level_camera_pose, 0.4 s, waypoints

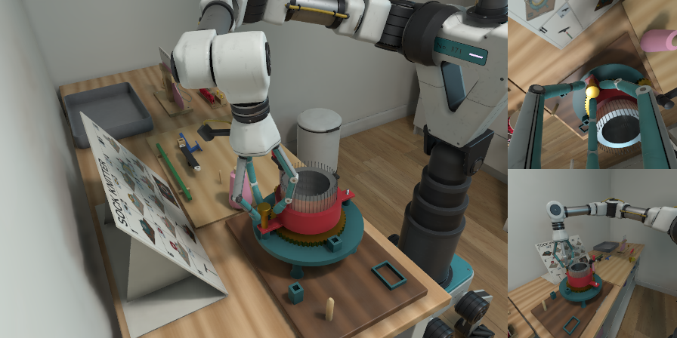R -5 489 552, 7 100 3, 63 -7 78, 32, tips 0 -22 200, 19 11 200, -19 12 200. Base. Camera 648, -3 58 81, 100 5 0
R499622388507600503563493578032t500500500i500500500m500500500 B500500500

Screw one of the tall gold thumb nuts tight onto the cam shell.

R499622388507600503563493578015t500509500i493496500m505496500
